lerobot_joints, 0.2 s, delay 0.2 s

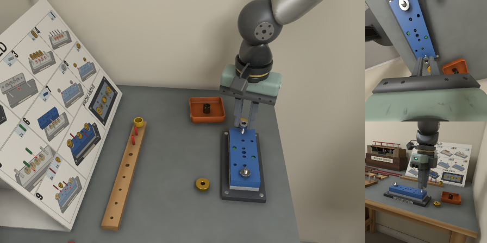R joints 65 42 47 110 -43 47 -69, 464 -236 72, 0 0 -100, 96 -27 0, 18. Torso joints 557. Base. Camera 546 321 532, 7 -76 -64, -100 -9 0
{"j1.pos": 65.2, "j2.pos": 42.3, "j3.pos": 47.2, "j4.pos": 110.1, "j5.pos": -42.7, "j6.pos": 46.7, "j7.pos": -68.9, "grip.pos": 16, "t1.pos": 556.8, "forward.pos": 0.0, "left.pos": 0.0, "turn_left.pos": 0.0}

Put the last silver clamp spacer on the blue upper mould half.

{"j1.pos": 64.4, "j2.pos": 43.2, "j3.pos": 46.1, "j4.pos": 110.2, "j5.pos": -43.6, "j6.pos": 45.6, "j7.pos": -68.2, "grip.pos": 0, "t1.pos": 556.8, "forward.pos": 0.0, "left.pos": -0.1, "turn_left.pos": 0.0}
